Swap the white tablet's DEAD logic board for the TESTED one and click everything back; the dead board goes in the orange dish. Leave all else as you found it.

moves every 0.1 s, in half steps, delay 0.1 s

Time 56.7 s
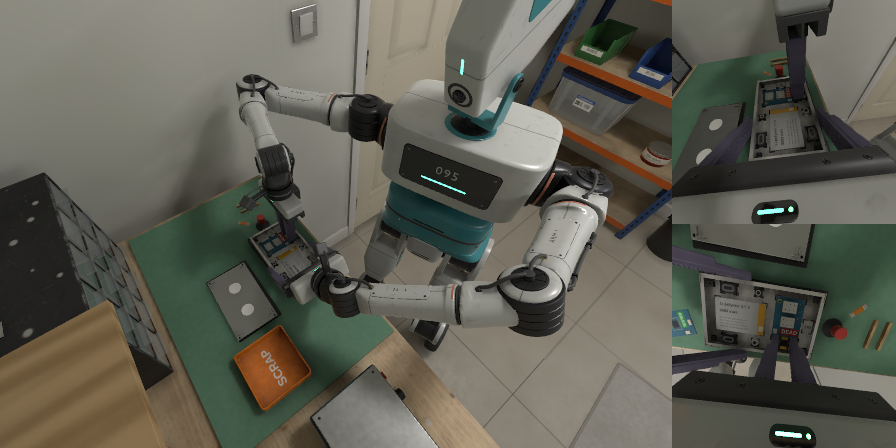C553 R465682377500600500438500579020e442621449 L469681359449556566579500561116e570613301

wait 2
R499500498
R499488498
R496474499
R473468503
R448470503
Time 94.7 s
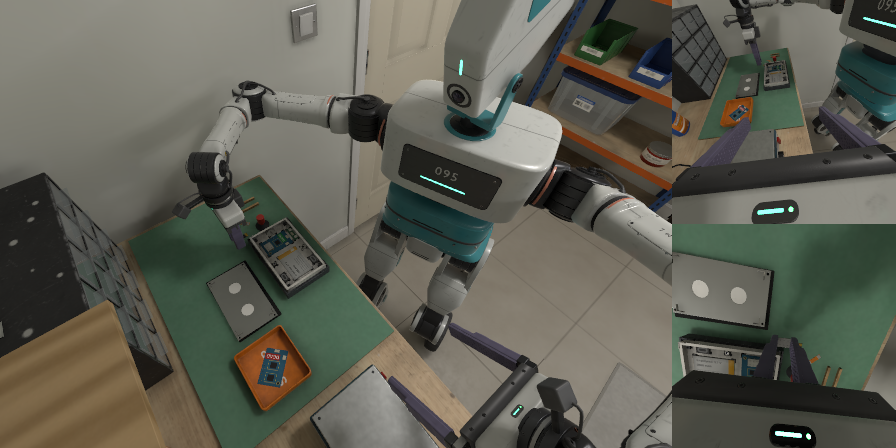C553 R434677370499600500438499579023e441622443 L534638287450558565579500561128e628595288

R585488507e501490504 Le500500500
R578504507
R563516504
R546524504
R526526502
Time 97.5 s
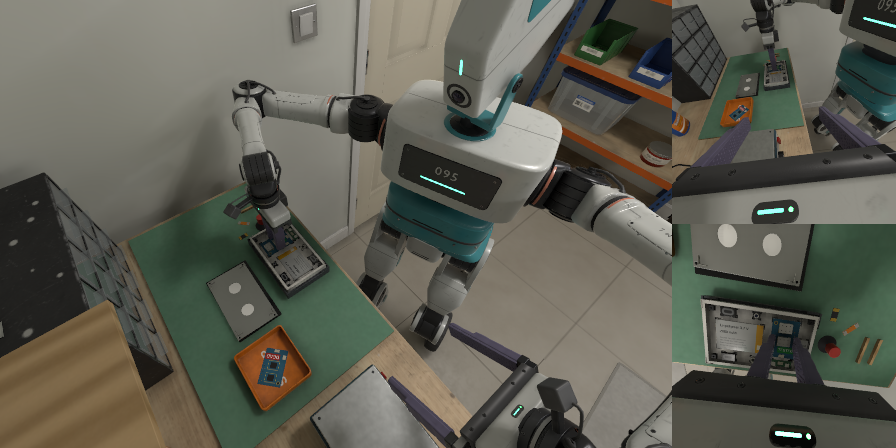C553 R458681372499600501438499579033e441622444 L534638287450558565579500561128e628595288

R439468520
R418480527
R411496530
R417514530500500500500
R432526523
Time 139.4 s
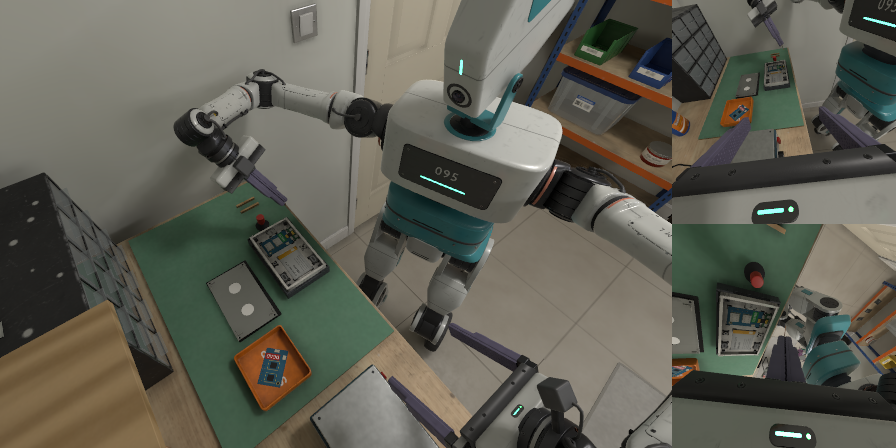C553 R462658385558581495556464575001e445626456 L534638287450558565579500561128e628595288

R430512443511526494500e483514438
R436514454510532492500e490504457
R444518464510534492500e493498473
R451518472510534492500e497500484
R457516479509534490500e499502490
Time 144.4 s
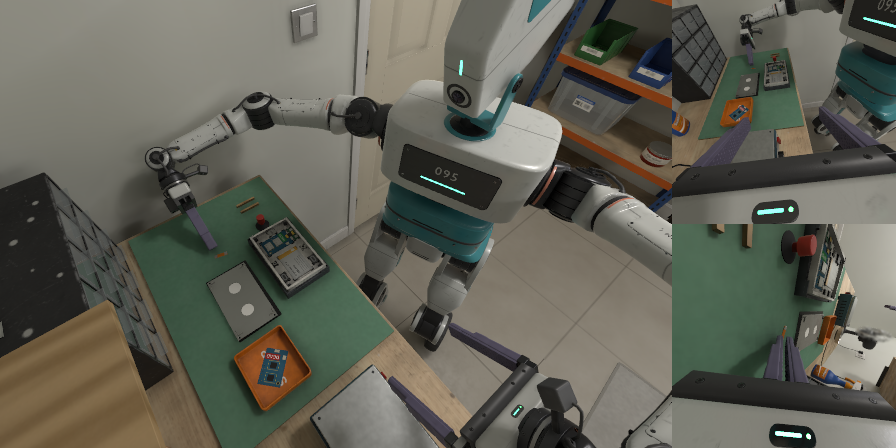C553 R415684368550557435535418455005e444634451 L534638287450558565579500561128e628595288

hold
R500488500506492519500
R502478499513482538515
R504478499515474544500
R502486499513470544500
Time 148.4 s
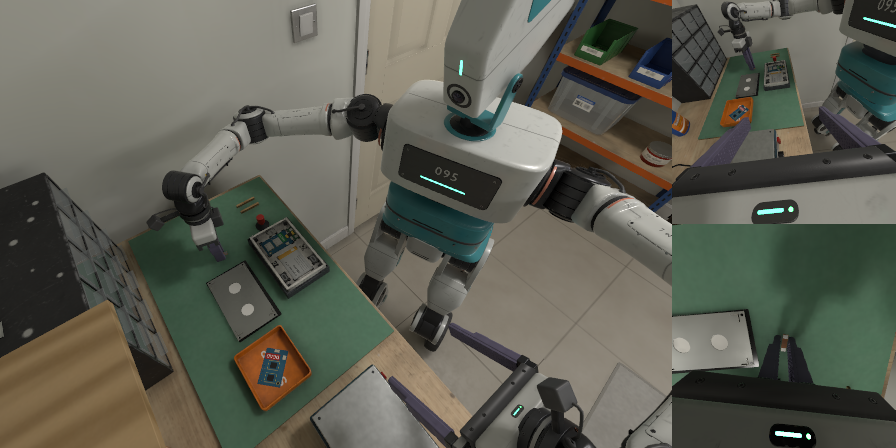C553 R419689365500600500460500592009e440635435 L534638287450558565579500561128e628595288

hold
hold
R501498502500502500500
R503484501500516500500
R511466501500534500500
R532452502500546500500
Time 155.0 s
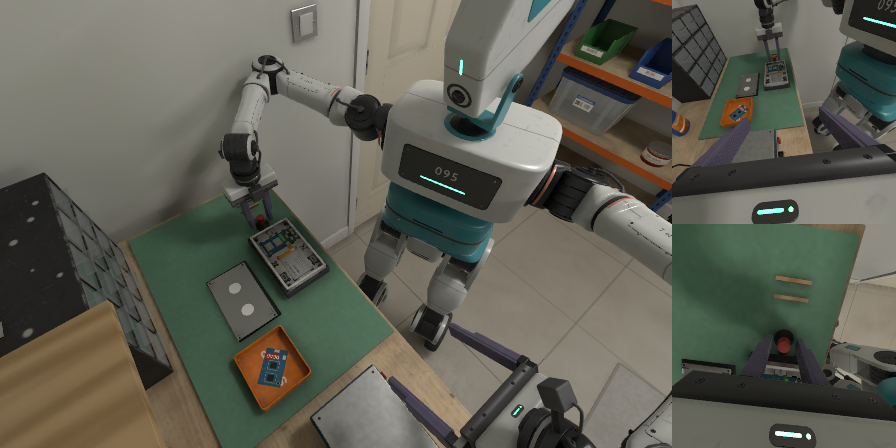C553 R444685391500600500579500561044e451616466 L534638287450558565579500561128e628595288

R500500500500500500460
R500500500500500500479
hold
R500498500
R500482500
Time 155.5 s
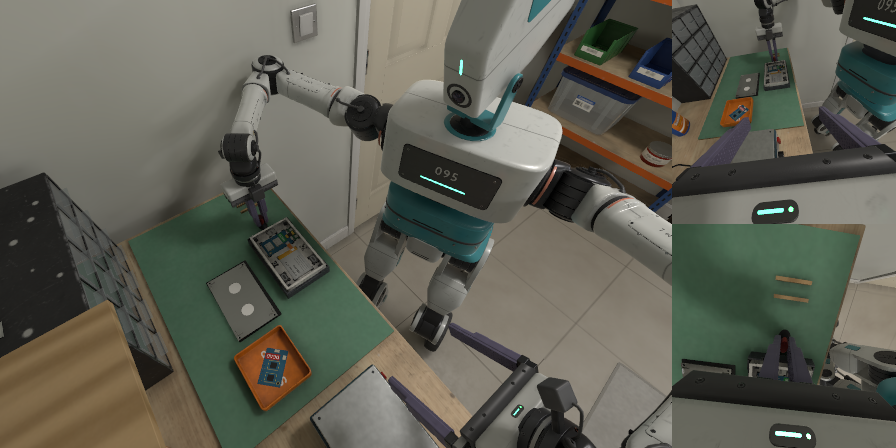C553 R444685391500600500579500561013e451616466 L534638287450558565579500561128e628595288

R499462498
R498444488
R497434473
R494444445
R494464420e453554398
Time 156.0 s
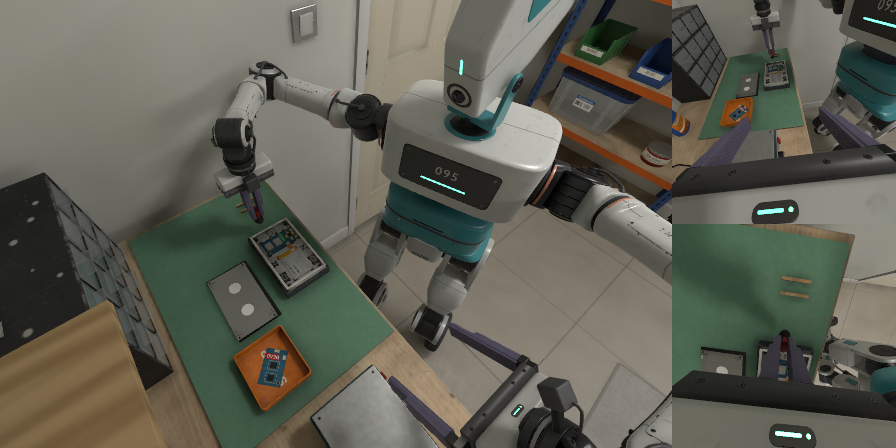C553 R443671386500600499579500561012e448619462 L534638287450558565579500561128e628595288

R493484403e459546385
R492496399501502502500e471526389
R492500399e481504401
R492502399e488482409
R491508398e494470413
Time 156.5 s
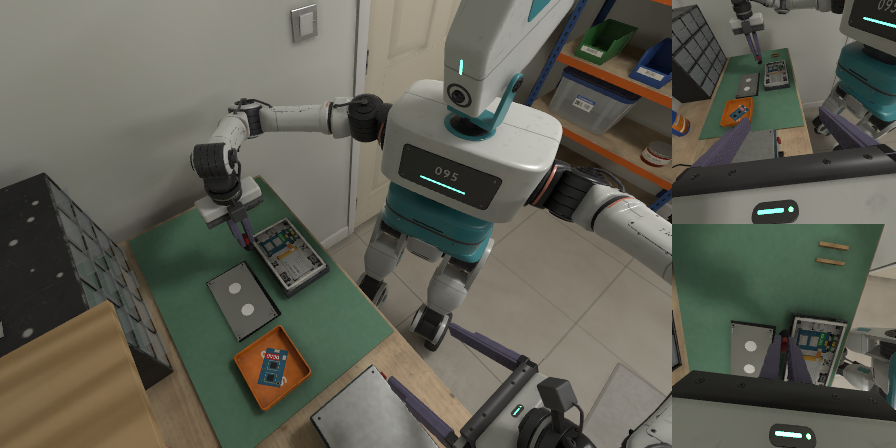C553 R442668360500600501580499560012e439628432 L534638287450558565579500561128e628595288

R492514399e500470418
R492522412e505484427
R492530425
R494538445
R497542465
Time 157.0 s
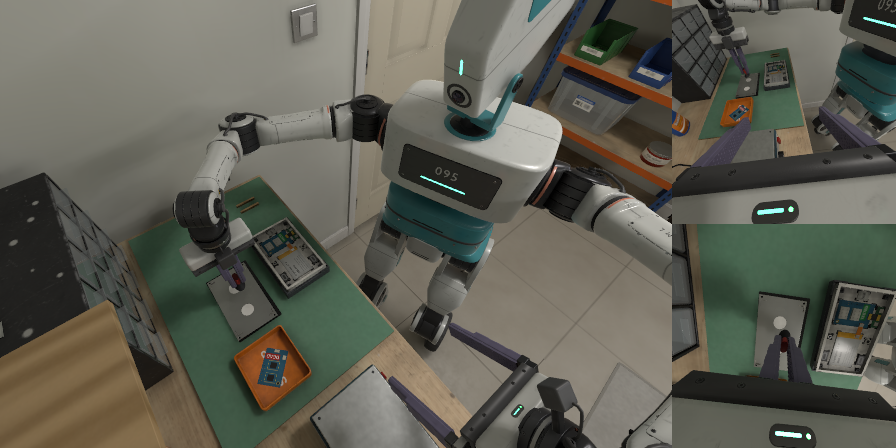C553 R440673336500600501580499560012e440623410 L534638287450558565579500561128e628595288

R497536484
R499526496
R500514500
hold
hold
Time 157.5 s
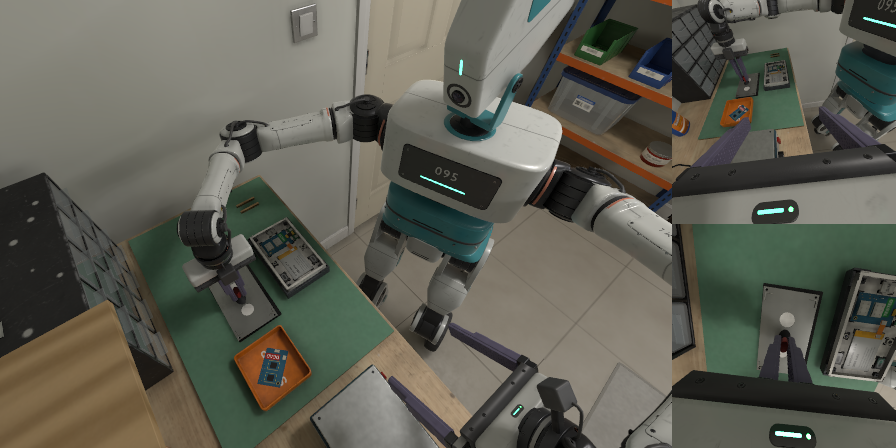C553 R439680333500600500580500560012e440626407 L534638287450558565579500561128e628595288

hold
hold
hold
R501500502
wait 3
R497514503
R496524506
R497518505
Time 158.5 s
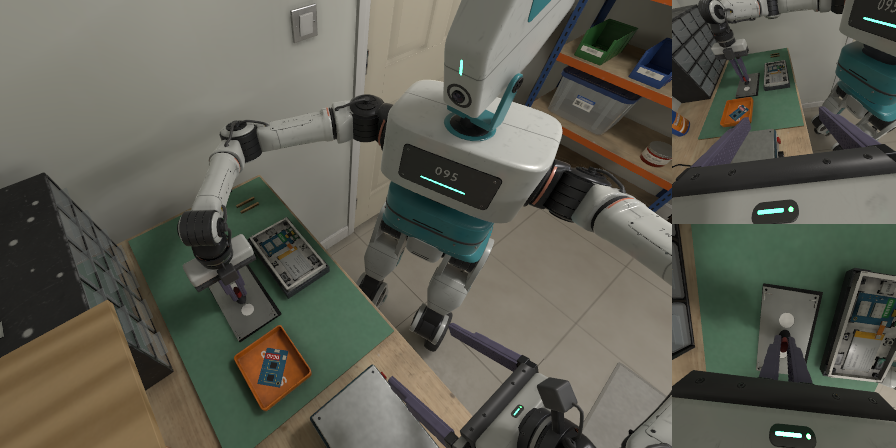C553 R439681333500600500580500560012e440627407 L534638287450557565579500561128e628595288

R501504502
R501490502
R504472505
R514454516
R528448533
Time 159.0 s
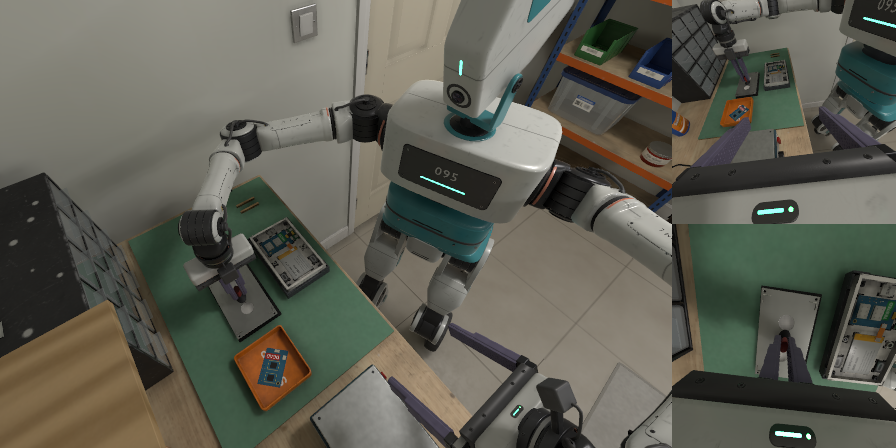C553 R439680334500600500580500560012e440626408 L534638287450558565579500561128e628595288

R544456549
R555472564
R560488573
R562498572
R558502565
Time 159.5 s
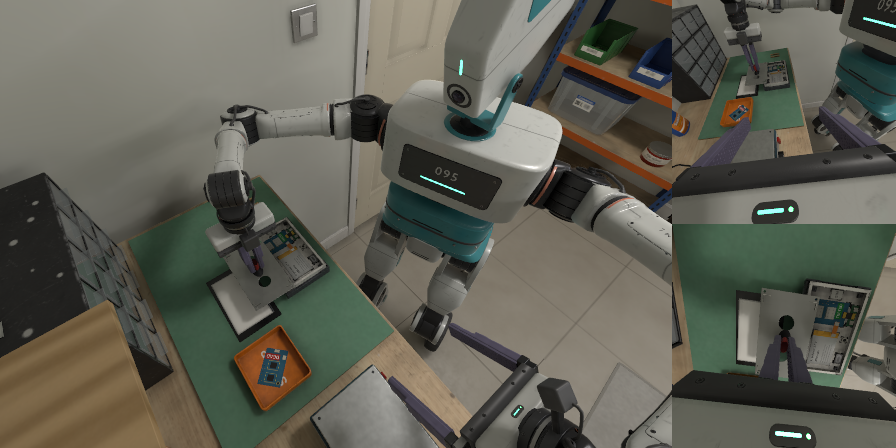C553 R451671348499600499580501560012e438624420 L534638287450557565579500561128e628595288

R551504557
R541510545
R531512536501498497500
R518516521
R507516508
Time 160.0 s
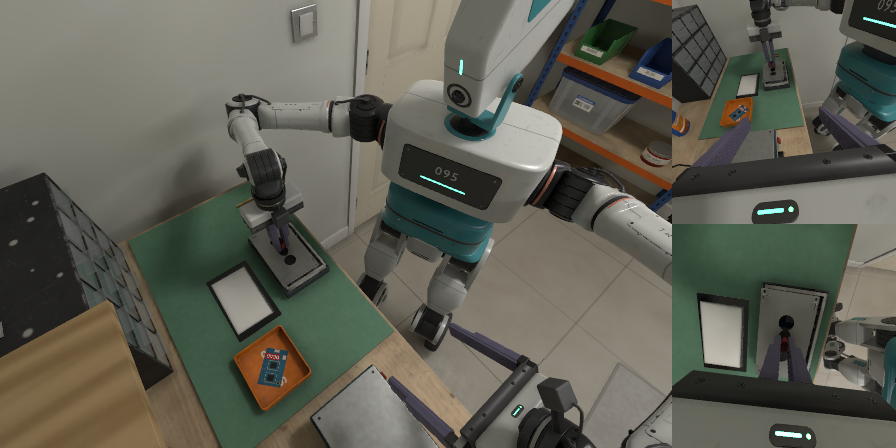C553 R464673363500600500580500561012e439624431 L534638287450557565579500561128e628595288

R503510501
hold
hold
R500500500
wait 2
R501500502
R501502502
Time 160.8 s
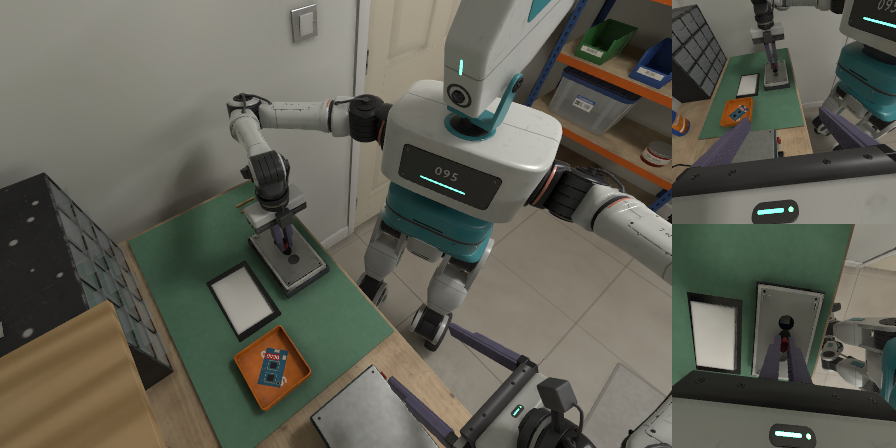C553 R465675364500600500579500561012e439625433 L534638287450558565579500561128e628595288

R501508502
R500514500
R500512500
R500510500500500500500
hold
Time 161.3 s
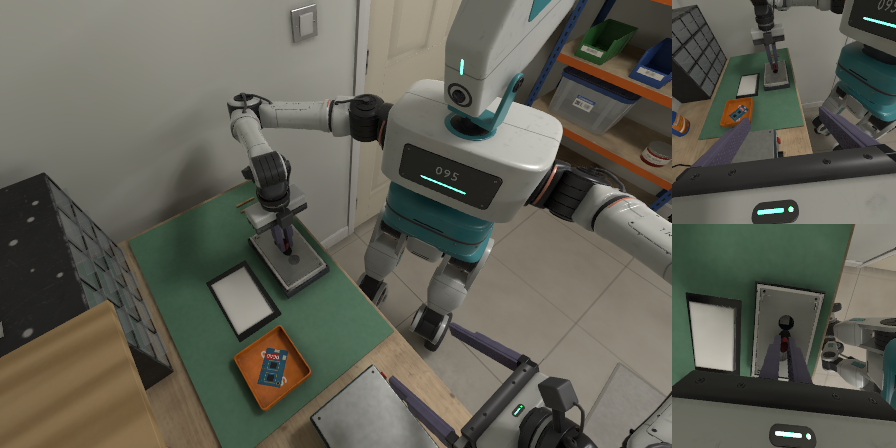C553 R465676364500600500580500561013e439625433 L534638287450558565579500561128e628595288

hold
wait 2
R500504500
R500498500
R500494500500500500500
hold
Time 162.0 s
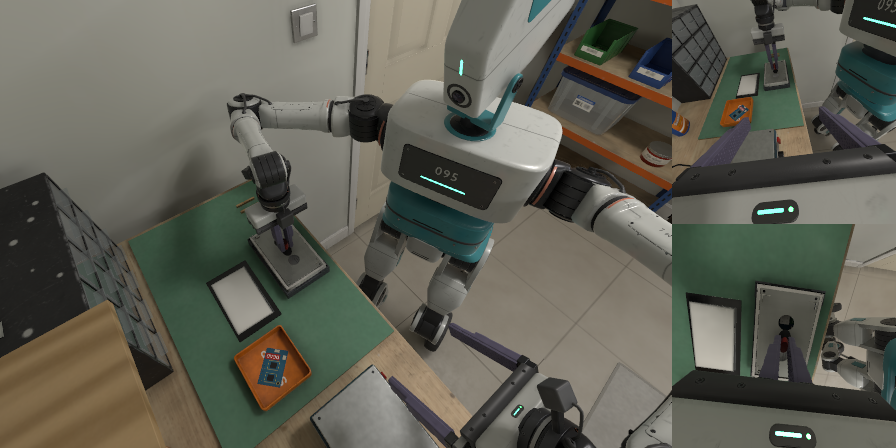C553 R465676364500600500580500561013e439625433 L534638287450558565579500561128e628595288

R500502500
R500512500
R500512500
hold
hold
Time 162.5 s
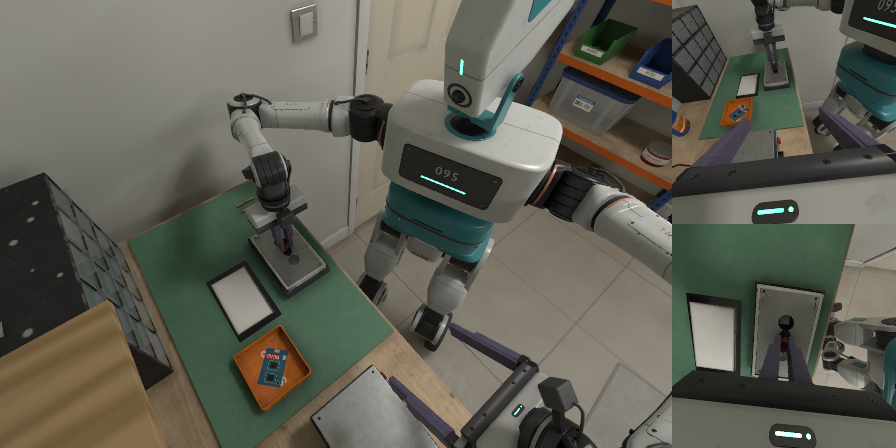C553 R465676364499600500580501560013e439625433 L534638287450558565579500561128e628595288

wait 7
R500504500
R500498500
R500494500502502499500
R500494500
R500502500
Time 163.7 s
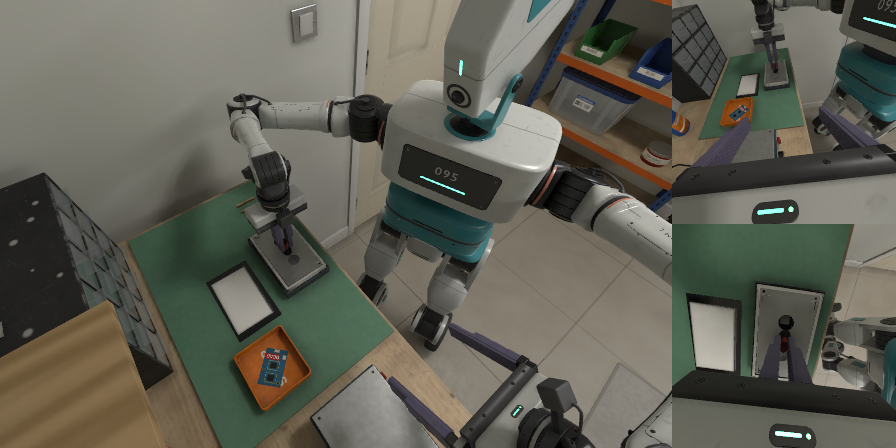C553 R465676364500600500580500560013e439625433 L534638287450558565579500561128e628595288

R500512500
R500512500
hold
hold
hold
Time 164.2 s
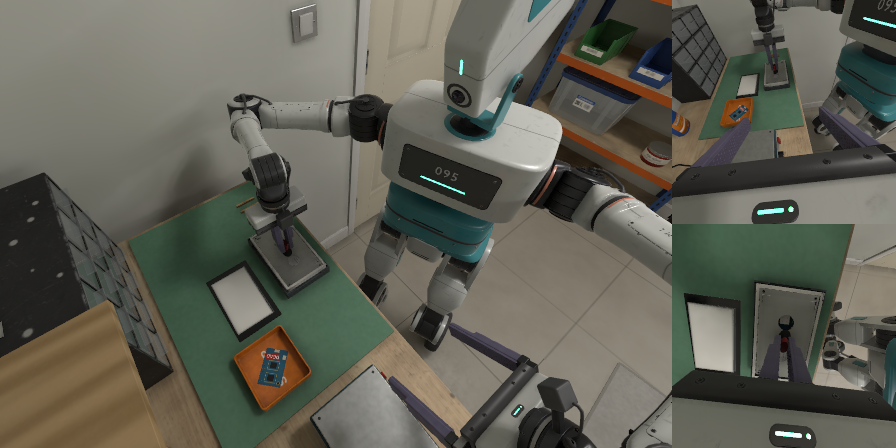C553 R465677364500600500580500560013e439625433 L534638287450558565579500561128e628595288

hold
R497502499511500488500e497496486
R495502497521500474500
R494500496526500470500
R495502497523500469500
R495502497519498475500
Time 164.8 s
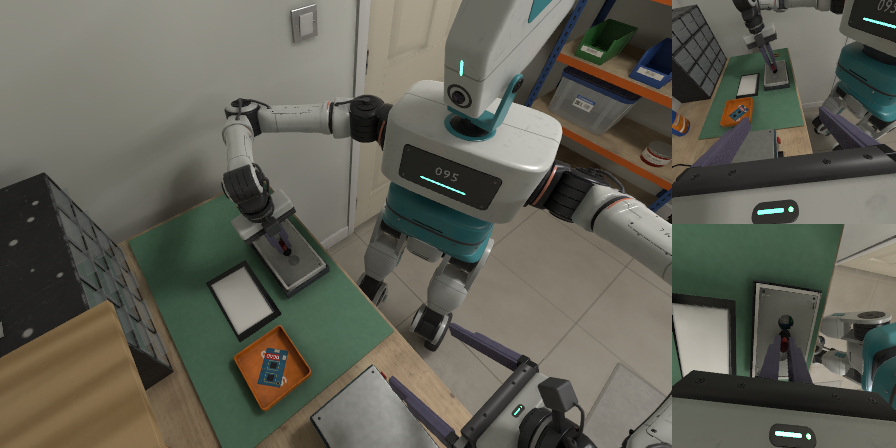C553 R464676363518598513578478558013e439625428 L534638287450558565579500561128e628595288

R495496497513500483500e499494473
R492480490503500497500
R485472482496500506500e499480492
R468478462491500511500e499472479
R450486439488500515500e501472466 Le500500500
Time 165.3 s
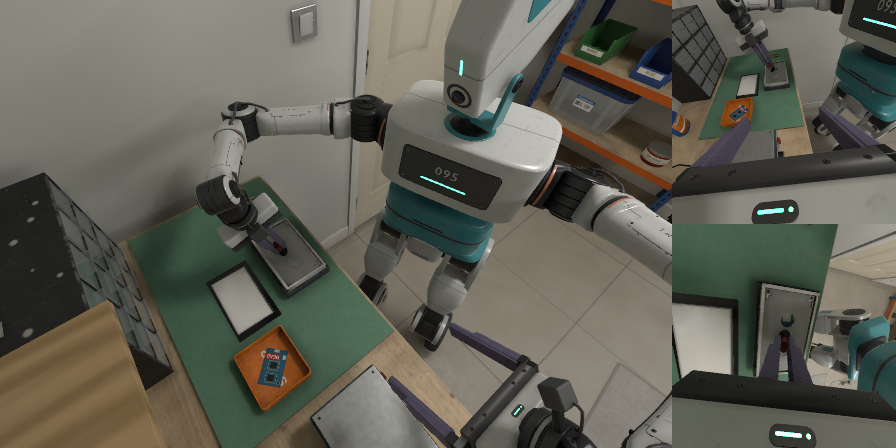C553 R461672360525595519576469557013e438624422 L534637287450558565579500561128e628595288

R439494424489500516500e504484454
R435500420489500516500e506488449
R439508425487500517500e506494456
R444516432487500517500
R457528447487500517500
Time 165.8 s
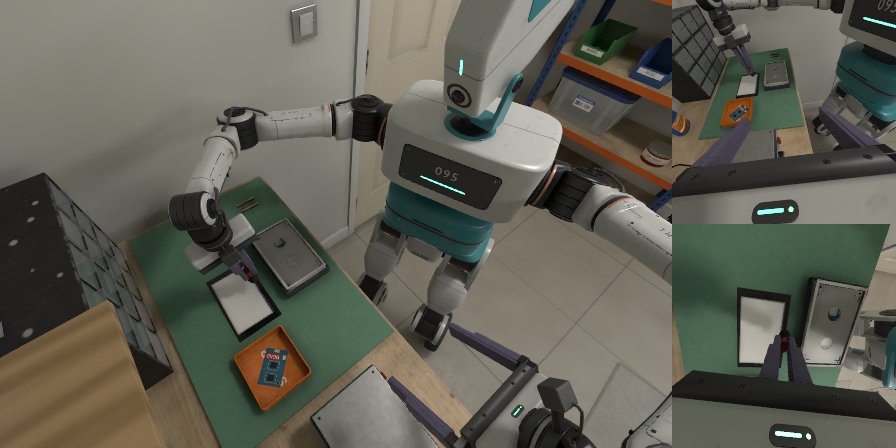C553 R445672340511599508579486559013e440619410 L534638287450558565579500561128e628595288

R471536463487500517500
R484534482489500512500
R494526494494500506500
R497514499
hold
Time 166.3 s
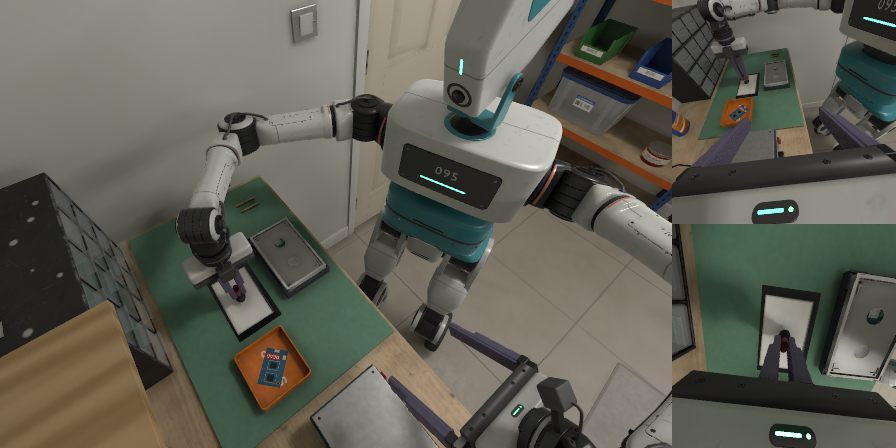C553 R439680333500600500580500560013e440621408 L534638287450558565579500561128e628595288

hold
hold
R500516500
R498530501501500502500
R498522501
R500502500
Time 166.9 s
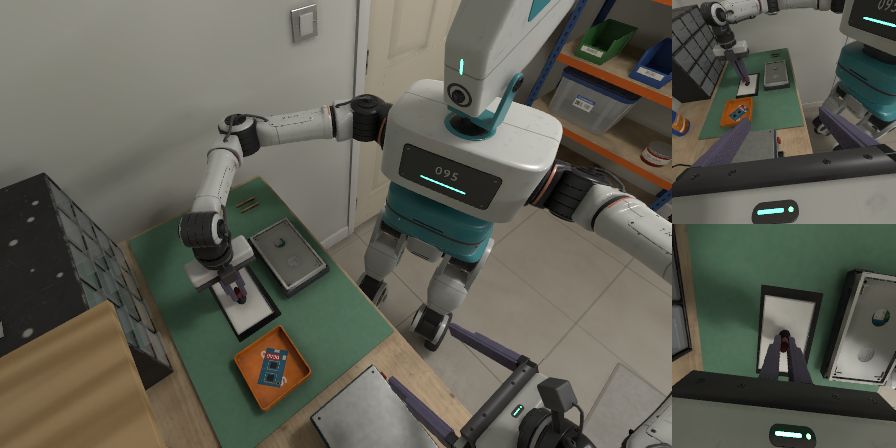C553 R439683334500600500580500560013e440623408 L534638287450558565579500561128e628595288

R501486502
R506466506
R523448526
R544448549
R558462567
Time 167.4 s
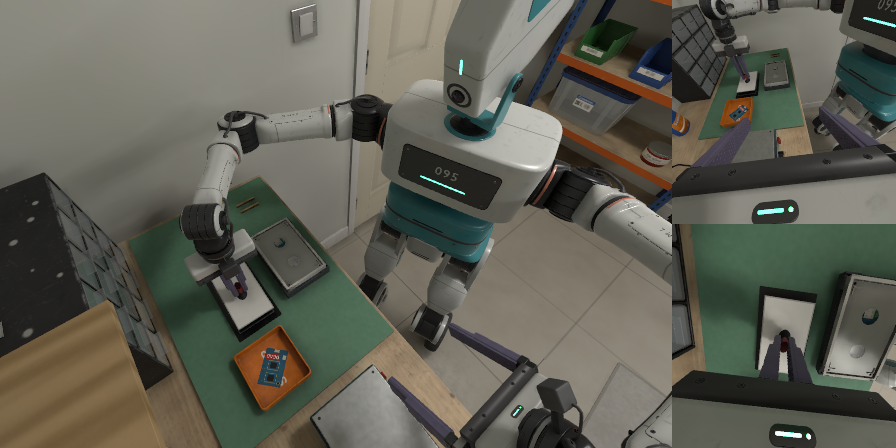C553 R440678335499600500580501560013e439621411 L534638287450557565579500561128e628595288

R568480578501498497500
R569494580
R565500573
R555504562
R544506549
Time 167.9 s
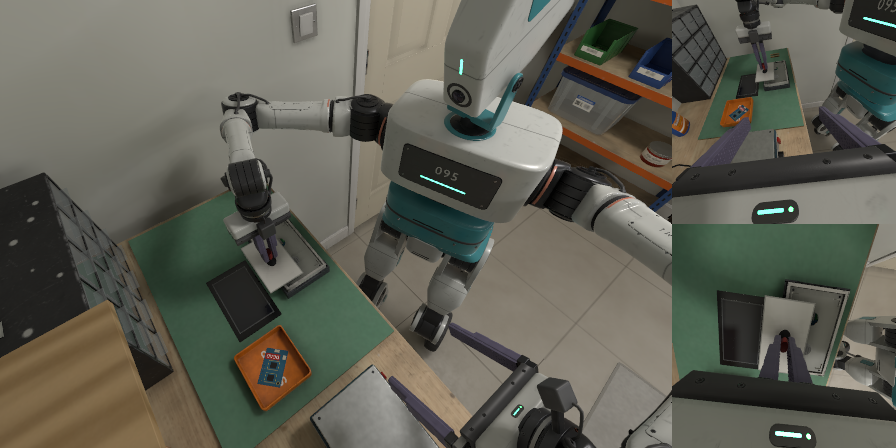C553 R457672354499600499580501561013e438620427 L534638287450557565579500561128e628595288

R530512532
R516514516502498499500
R506510506
Re500492506
hold
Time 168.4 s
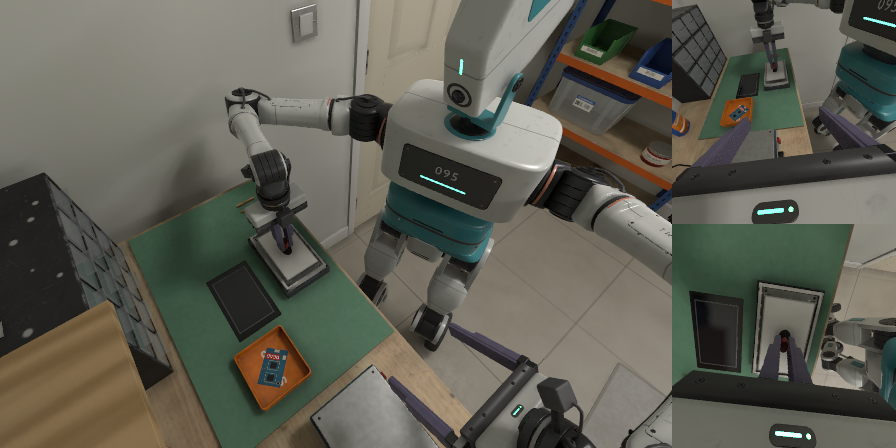C553 R465674364500600500579500561013e439621432 L534638287450557565579500561128e628595288

hold
hold
R498500501
R499502503
R499510503
R500516500
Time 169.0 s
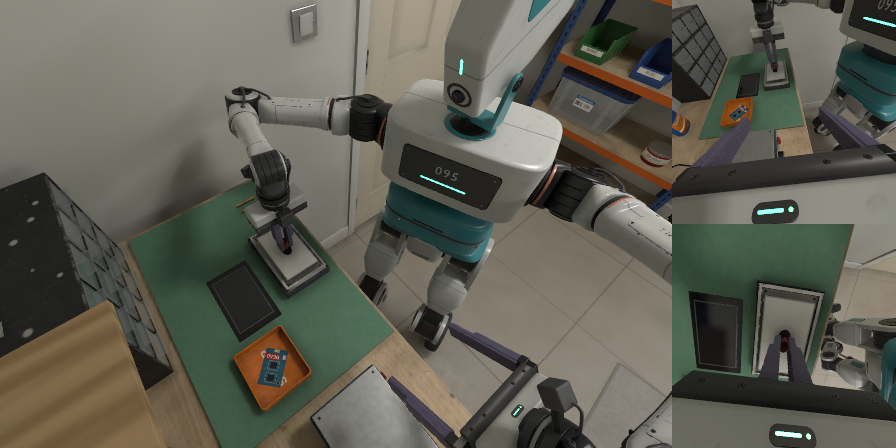C553 R465675364500600500579500561013e439620433 L534638287450558565579500561128e628595288

R500512500
hold
hold
hold
hold
R498504501
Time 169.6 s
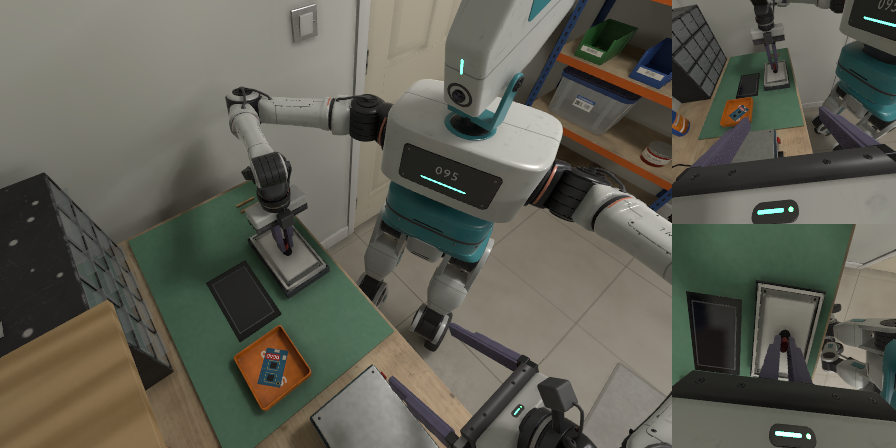C553 R465676364499600500579500561013e439621433 L534638287450558565579500561128e628595288

hold
R497504499
hold
R499502498
R501500497
